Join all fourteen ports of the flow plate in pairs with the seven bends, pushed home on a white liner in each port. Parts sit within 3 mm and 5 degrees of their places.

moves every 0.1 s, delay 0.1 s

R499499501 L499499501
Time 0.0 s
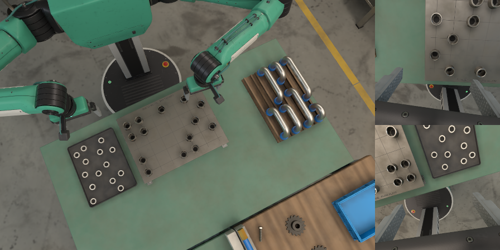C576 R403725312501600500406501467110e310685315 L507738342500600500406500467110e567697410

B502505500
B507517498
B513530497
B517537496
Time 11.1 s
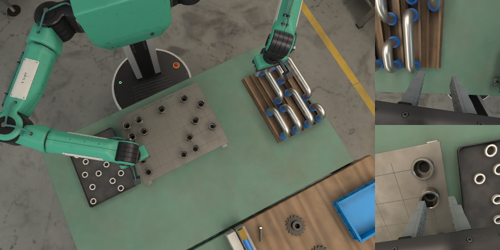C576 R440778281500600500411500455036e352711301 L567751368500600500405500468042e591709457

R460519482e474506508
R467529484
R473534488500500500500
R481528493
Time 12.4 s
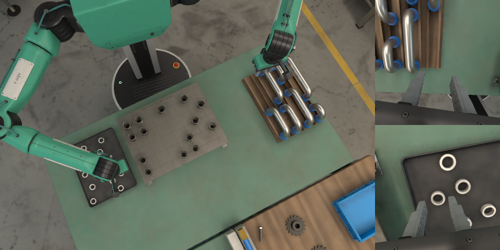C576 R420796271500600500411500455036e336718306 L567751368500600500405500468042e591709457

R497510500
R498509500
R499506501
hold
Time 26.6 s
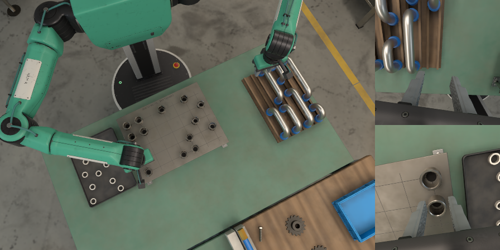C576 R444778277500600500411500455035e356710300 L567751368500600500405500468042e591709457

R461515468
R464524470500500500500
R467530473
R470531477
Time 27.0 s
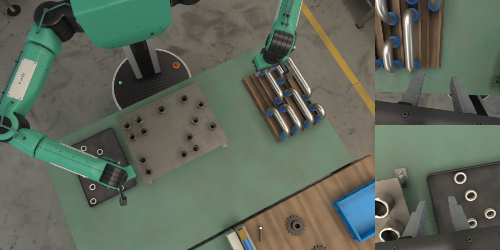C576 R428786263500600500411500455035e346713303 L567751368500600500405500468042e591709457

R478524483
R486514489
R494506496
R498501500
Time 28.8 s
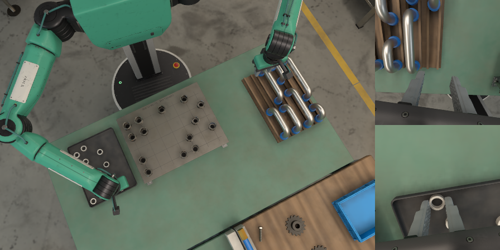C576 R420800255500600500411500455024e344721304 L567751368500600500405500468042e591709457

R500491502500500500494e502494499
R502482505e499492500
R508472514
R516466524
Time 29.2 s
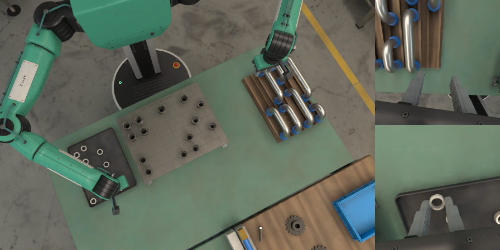C576 R421797256500600500411500455024e343718304 L567751368500600500405500468042e591709457

R522465532
R526468536
R528473539500500500500
R528479542
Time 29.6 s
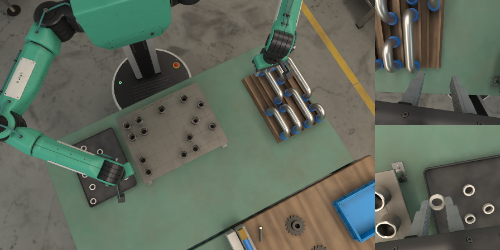C576 R430782269500600500411500455024e344712303 L567751368500600500405500468042e591709457

R530488544
R531496544e524497494
R531499545e527497494
R531499545e529498495
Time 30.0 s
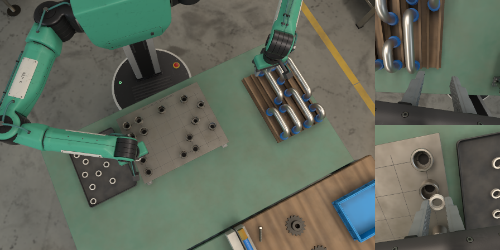C576 R443777288500600500411499455024e352709301 L567751368500600500405500468042e591709457

R531499545 Le500501497
R531498545e534501495
R531498545e536503496 Le500495498
R530502546
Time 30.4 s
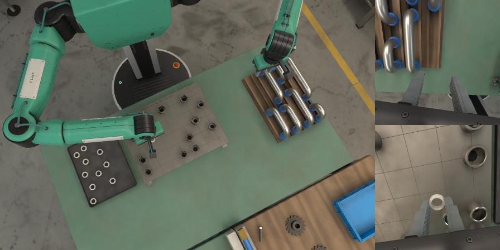C576 R457776307499600500411499455024e366708299 L567750368500600500405500468042e591708457

R531500545
R532497544
R531499545
R530499545
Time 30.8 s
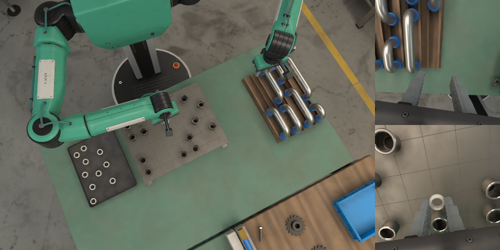C576 R471777327499600500411499455024e384709299 L567751368500600500405500468042e591709457

R530500545
R528501542500500499500
R521502531
R512503519
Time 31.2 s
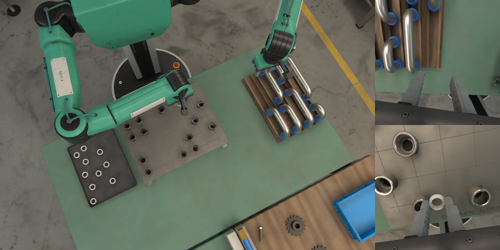C576 R485777347499600500411499455024e403710303 L567751368500600500405500468042e591709456

R504502509
R500500503
hold
hold
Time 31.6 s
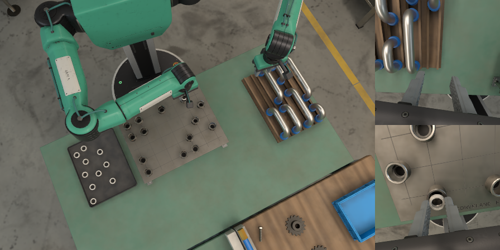C576 R488778352500600500411500455024e409711305 L567751368500600500405500468042e591709456

R499502501
R499505502
R499506502
R498506501
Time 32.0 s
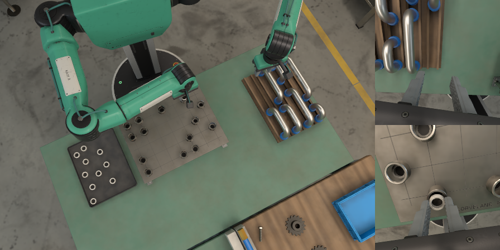C576 R488779352500600500411500455024e409712305 L567751368500600500405500468042e591709456

hold
R499501500500500500511
hold
hold
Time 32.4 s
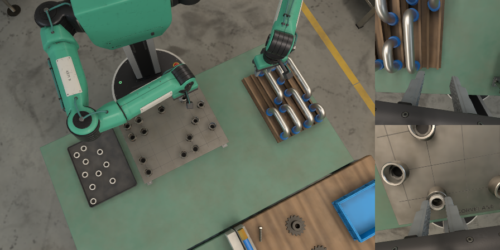C576 R488781352500600500411500455025e409713305 L567751368500600500405500468042e591709456

hold
R498498500
R494494497
R487489492
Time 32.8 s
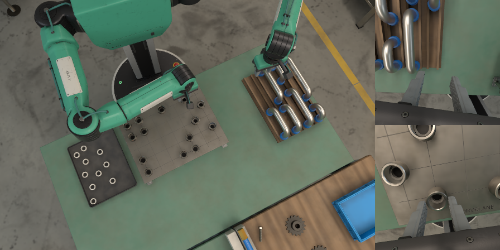C576 R488781352500600500411500455035e409713305 L567751368500600500405500468042e591709456

R475490481
R463495471
R457498467e449494489
R456499466
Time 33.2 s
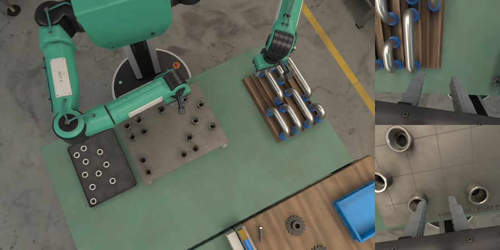C576 R479778344500600500411500455035e396710301 L567751368500600500405500468042e591709456

R457499466
R457500466
R456500465
R456500465
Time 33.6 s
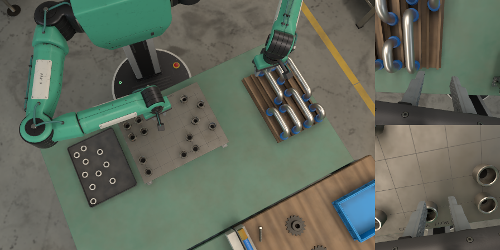C576 R460778328500600500411500455035e372709299 L567751368500600500405500468042e591709457

R456499465
R456499466e454497510
R456500466e455495512
R457500466
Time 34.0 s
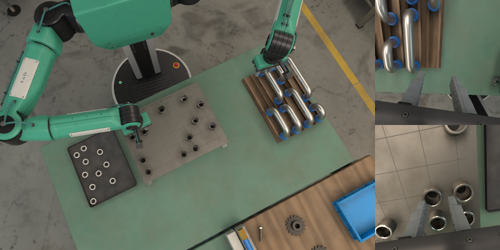C576 R441778312500600500411500455035e349708302 L567751368500600500405500468042e591710457

R456503466
R457508466
R459517468
R462525470
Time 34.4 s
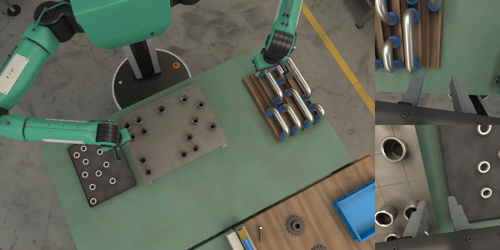C576 R423780297500600500411500455035e331709308 L567751368500600500405500468042e591709457

R464529472
R467528474
R475522481e492505505
R484513488e497501502
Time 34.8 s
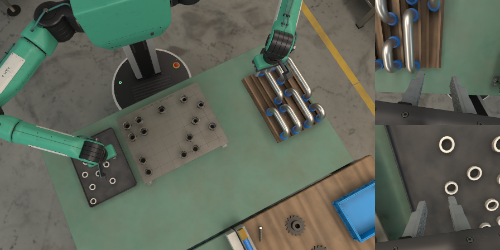C576 R407792283500600500411500455035e321715313 L567751368500600500405500468042e591709457

R492505495e499502501
R498501499500500500500
hold
hold
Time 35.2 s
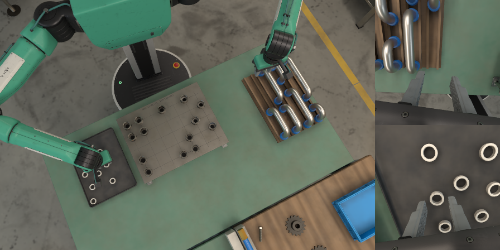C576 R403796280500600500411500455035e320715314 L567750368500600500405500468042e591709457

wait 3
R500499501
hold
hold
R499499501
hold
R499502501
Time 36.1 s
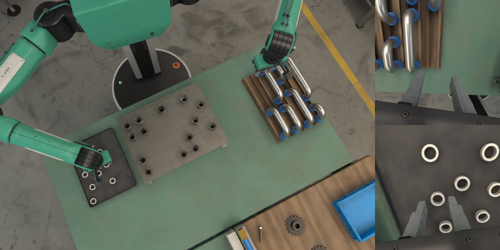C576 R403796280500600500411500455035e320715314 L567751368500600500405500468042e591709457

R499507502
R500509502
R500508501
R499506500
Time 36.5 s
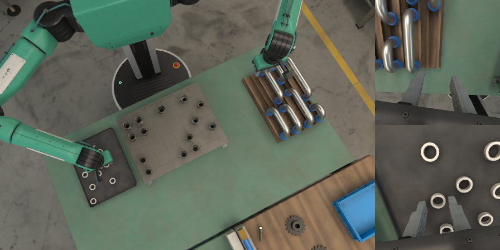C576 R403799280500600500411500455035e320716314 L567751368500600500405500468042e591709457

hold
hold
R499500501500500500484
hold
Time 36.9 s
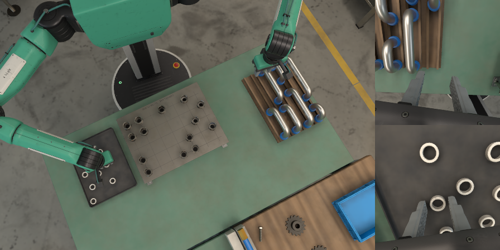C576 R403800280500600500411500455035e321717314 L567751368500600500405500468042e591709457

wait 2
R500498501
R500492501500500500494
R503483501
R513474503
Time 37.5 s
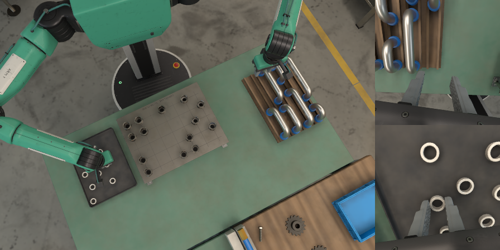C576 R403799280500600500411500455024e321717314 L567751368500600500405500468042e591709457

R524468504
R534468506
R542469507
R545473508e537487483 Le500499498
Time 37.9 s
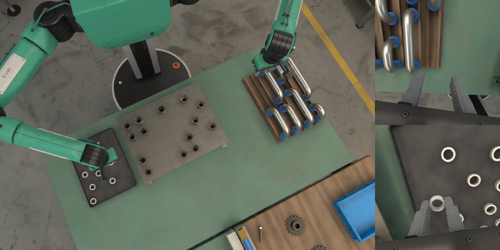C576 R413787282500600500411500455024e326712311 L567751368500600500405500468042e591709457

R545475507e538486484
R547483508
R550491509
R551497509
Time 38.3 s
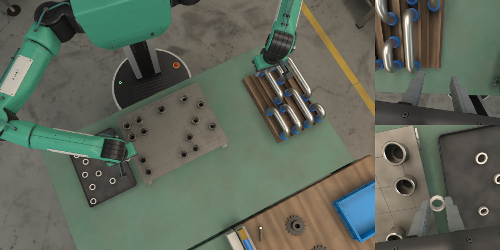C576 R434777285500600500411500455024e343708304 L567751368500600500405500468042e591709457

R551499508
R551499508
R550499509499500499500
R550499509e552501498
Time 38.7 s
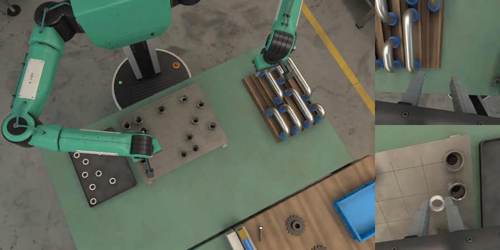C576 R457776289499600501411500455024e365708299 L567751368500600500405500468042e591709457

R551499509e552500501 Le501500497
R551499509
R550500508
R549499508
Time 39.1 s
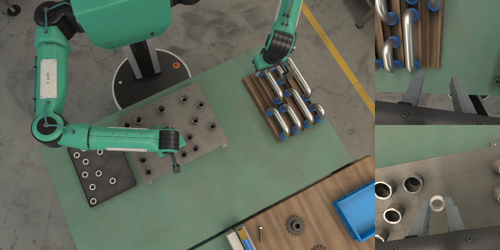C576 R480776293500600500411500455024e387709300 L567751368500600500405500468042e591710457

R545501508
R533504506
R519505504
R507503501
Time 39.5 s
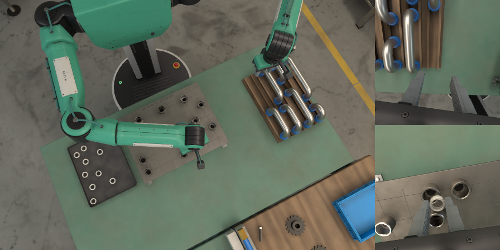C576 R499777296499600500411500455024e407711304 L567751368500600500405500468042e591709457

hold
hold
R498499501
hold
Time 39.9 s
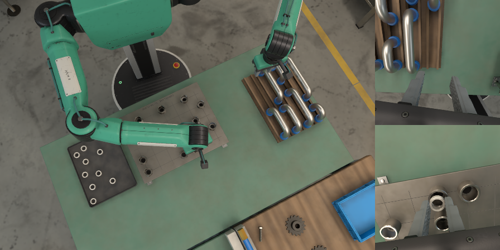C576 R501778296500600500411500455024e409712305 L567751368500600500405500468042e591709456

hold
hold
R497499500
hold
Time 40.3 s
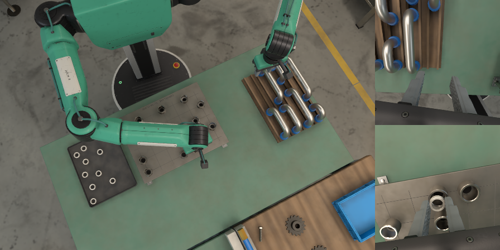C576 R501778296500600500411500455024e409712305 L567751368500600500405500468042e591709457

hold
R499499501
hold
R499501501
R498504500
R498506500
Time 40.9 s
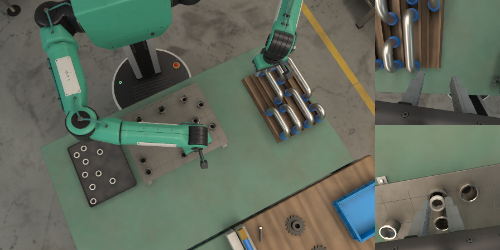C576 R501778296500600500411500455024e408712305 L567751368500600500405500468042e591709457

R498506500
R499504501
R499502501
R499500501500500500511
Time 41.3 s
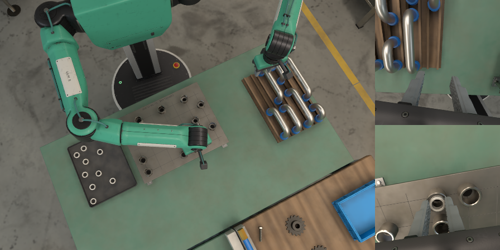C576 R501781296500600500411500455024e408713305 L567751368500600500405500468042e591709457

hold
hold
hold
R495496499
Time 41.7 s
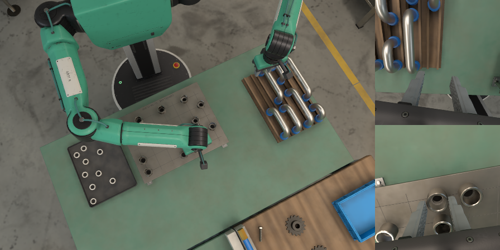C576 R501781296500600500411500455035e409713305 L567751368500600500405500468042e591709457

R490491497
R479489493
R464492489
R453496484
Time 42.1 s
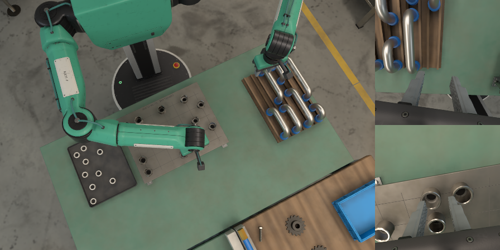C576 R497779294500600500411500455035e404712303 L567751368500600500405500468042e591709456

R449498483
R448499483
R448499483
R448499483e455495499
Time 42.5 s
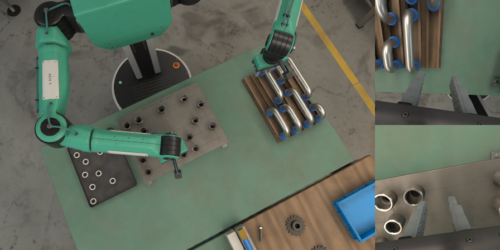C576 R476778287500600500411500455035e383711299 L567751368500600500405500468042e591709457

R448500483 Le500499497
R448500482
R448499482
R448503483
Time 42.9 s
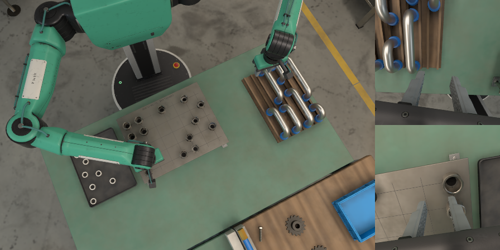C576 R453778278500600500411500455035e363708299 L567750368500600500405500468042e591709457

R450506483
R452513484
R454522485
R456528486
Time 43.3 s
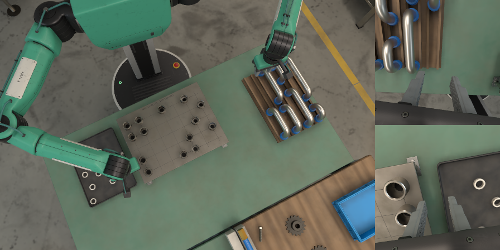C576 R432781270500600500411500455035e345710303 L567751368500600500405500468042e591709457

R458528486
R465524489
R476517492
R487509496
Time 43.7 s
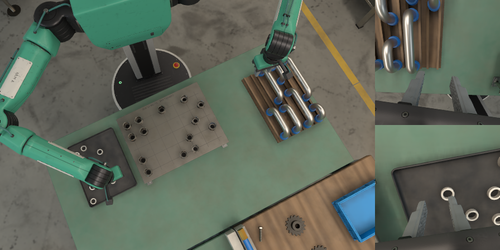C576 R414793264500600500411500455035e334716307 L567751368500600500405500468042e591709457

R495503499
hold
hold
hold
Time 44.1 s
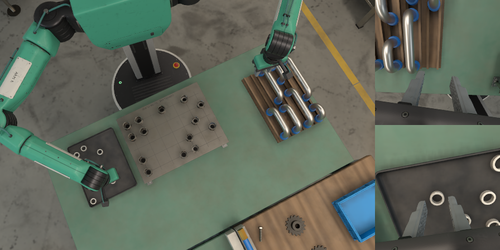C576 R411796263500600500411500455035e332717308 L567751368500600500405500468042e591709457

R500504501
R500508500
R499509500
R499508501
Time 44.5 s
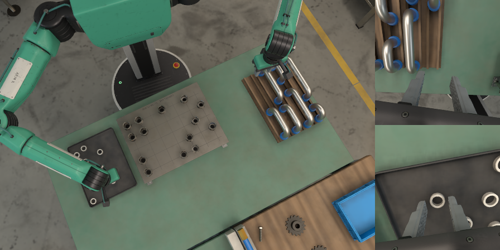C576 R411798262500600500411500455035e333718307 L567751368500600500405500468042e591709457

hold
R499501500
R499500500500500500484
hold
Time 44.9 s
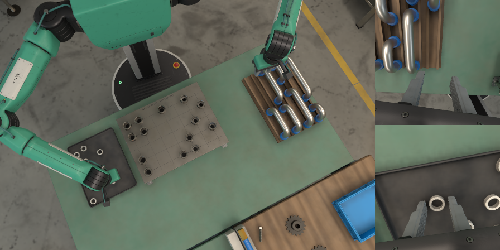C576 R411800262500600500411500455035e333719307 L567751368500600500405500468042e591709457

R500499501
hold
R500497501
R500491502500500500493
R503482503500500500504
